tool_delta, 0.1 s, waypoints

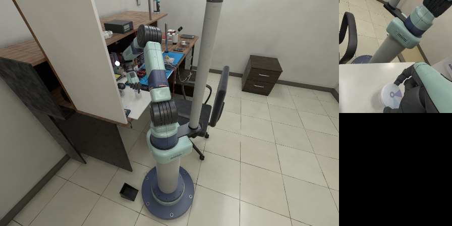R -240 631 934, 0 100 0, 45 0 -89, 30, tips 15 16 124, 15 76 125, 6 45 62, -10 43 56, -22 42 51. Camera 698, 0 68 73, 100 0 0

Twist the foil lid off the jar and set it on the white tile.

R500500495500500501485t501518497i502482496m500500500r500500500l501499501
